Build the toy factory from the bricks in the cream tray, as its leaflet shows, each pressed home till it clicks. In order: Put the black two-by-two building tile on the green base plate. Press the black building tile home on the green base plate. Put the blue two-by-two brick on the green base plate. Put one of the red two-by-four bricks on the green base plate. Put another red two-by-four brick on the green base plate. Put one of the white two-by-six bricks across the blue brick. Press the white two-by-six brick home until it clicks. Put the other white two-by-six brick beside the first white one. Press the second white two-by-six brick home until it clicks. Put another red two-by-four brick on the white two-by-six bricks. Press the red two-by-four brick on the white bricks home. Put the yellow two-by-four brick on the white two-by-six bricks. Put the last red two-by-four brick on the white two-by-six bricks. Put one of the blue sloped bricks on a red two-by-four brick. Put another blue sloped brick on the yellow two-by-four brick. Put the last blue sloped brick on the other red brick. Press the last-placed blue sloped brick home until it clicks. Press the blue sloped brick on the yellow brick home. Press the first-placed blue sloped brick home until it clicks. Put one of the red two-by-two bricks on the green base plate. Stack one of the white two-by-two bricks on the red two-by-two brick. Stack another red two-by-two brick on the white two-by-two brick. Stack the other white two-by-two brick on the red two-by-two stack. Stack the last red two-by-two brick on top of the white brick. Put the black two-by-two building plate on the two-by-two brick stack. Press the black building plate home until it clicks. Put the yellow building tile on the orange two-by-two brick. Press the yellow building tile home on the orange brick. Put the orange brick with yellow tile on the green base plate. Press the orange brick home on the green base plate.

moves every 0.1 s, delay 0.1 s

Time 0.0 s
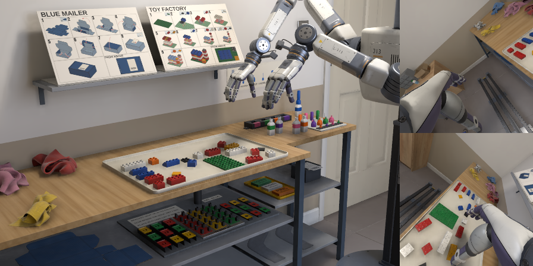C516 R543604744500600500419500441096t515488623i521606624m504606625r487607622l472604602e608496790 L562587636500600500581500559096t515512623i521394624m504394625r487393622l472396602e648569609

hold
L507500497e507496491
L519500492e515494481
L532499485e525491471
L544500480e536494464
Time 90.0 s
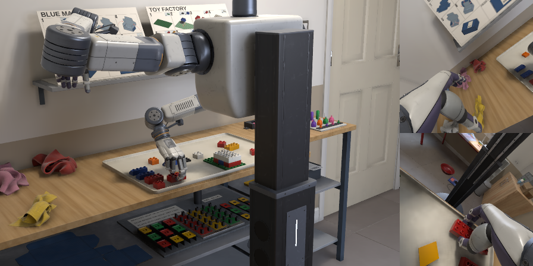C516 R477656669500600501562500422025t516526624i523567625m506567625r490540563l479539557e532587706 L407568623500600500559500419096t515512623i521394624m504394625r487393622l472396602e427530521

R528470522r500500497l500500498e529485530
R538476529499501500500r500500497l500500498e539486532
R543485532e544489528
R545492533r500501497l500501498e547492524
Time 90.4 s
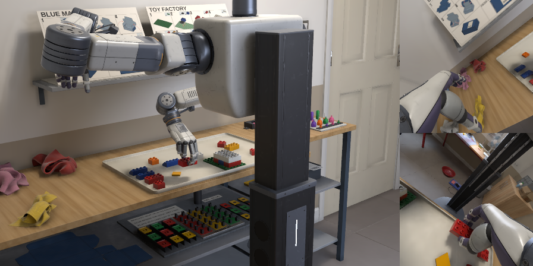C516 R492646680500600500562500421025t516526624i523567625m506567625r490540560l479539554e548582719 L407568623500600500559500419096t515512623i521394624m504394625r487393622l472396602e428530521

R544496533500501499500e546491520
R544499534
R544500534500501500500t502533487r500501499l500501498
R544500533
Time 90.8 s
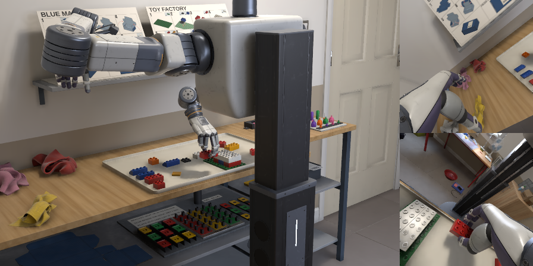C516 R511645694500600500561500420025t515526624i523567625m506567625r490541557l478541552e569578726 L407568623500600500559500419096t515512623i521394624m504394625r487393622l472396602e427530521

R543500532
R537502528500501499500r499501499l500501499
R529504522
R518507514e514494501
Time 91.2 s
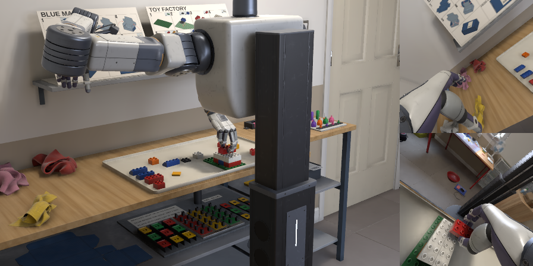C516 R527646705500600500560500420025t515526624i523567625m506567625r490542556l478542551e585574727 L408568623500600500559500419096t515512623i521394624m504394625r487393622l472396602e427530521

R509508507
R503506503
hold
hold
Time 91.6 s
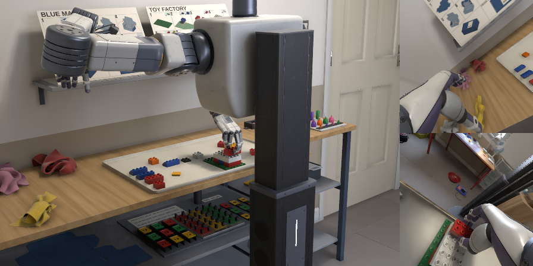C516 R529648707500600500560500420025t515526624i523567625m506567625r490542556l478542551e586574727 L407568623500600500559500419096t515512623i521394624m504394625r487393622l472396602e427530521

hold
R499501500501498499500
R498502501501496498500
R498502501
R500502500
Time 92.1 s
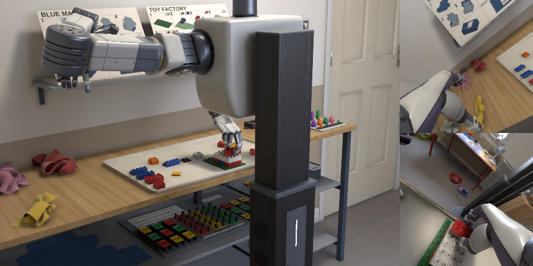C516 R529649708502600501562500422025t515526624i523567625m506567625r490542556l478542551e584574727 L407568623500600500559500419096t515512623i521394624m504394625r487393622l472396602e427530521

R501502499
hold
R501501499
hold
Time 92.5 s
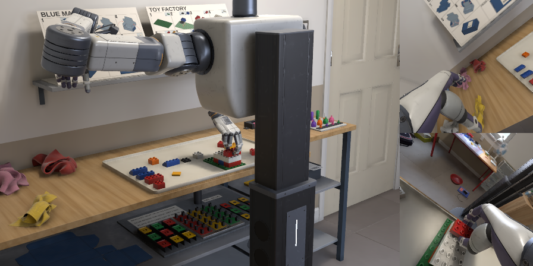C516 R529649707502600501562500422025t515526624i523567625m506567625r490542556l478542551e585574727 L407568623500600500559500419096t515512623i521394624m504394625r487393622l472396602e427530521

R501501500
R501500501
R500500502
R499501502
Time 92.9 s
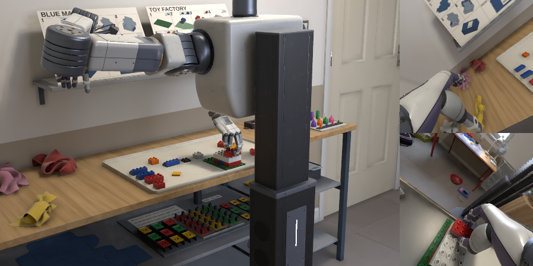C516 R529649707502600501562500422025t515526624i523567625m506567625r490542556l478542551e585574727 L407568623500600500559500419096t515512623i521394624m504394625r487393622l472396602e427530521

R499501500
R499502499
R499506499
R500510499
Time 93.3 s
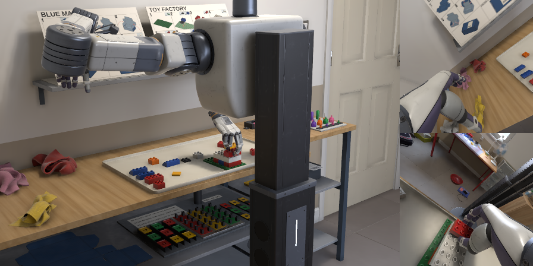C516 R529650708502600501562500422025t515527624i523567625m506567625r490542556l478542551e584575727 L407568623500600500559500419096t515512623i521394624m504394625r487393622l472396602e427530521

R500512499
R500513500
hold
hold
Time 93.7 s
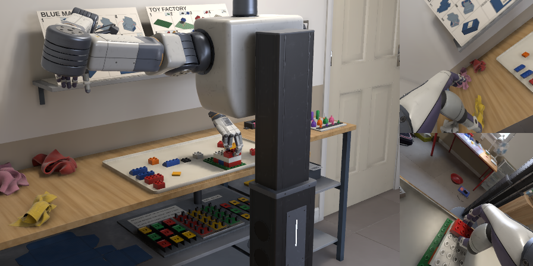C516 R529650707501600502562500422025t515527624i523567625m506567625r490542556l478542551e584575727 L408568623500600500559500419096t515512623i521394624m504394625r487393622l472396602e427530521

R500507500499500499500
R500502500
R500501500
hold
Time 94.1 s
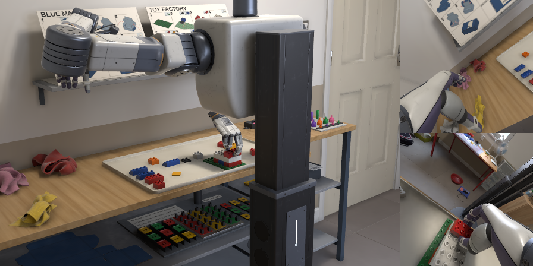C516 R529650708502600501562500422025t515527624i523567625m506567625r490542556l478542551e584575727 L407568623500600500559500419096t515512623i521394624m504394625r487393622l472396602e427530521

hold
hold
R500500500500498500500
R500498500500497500500
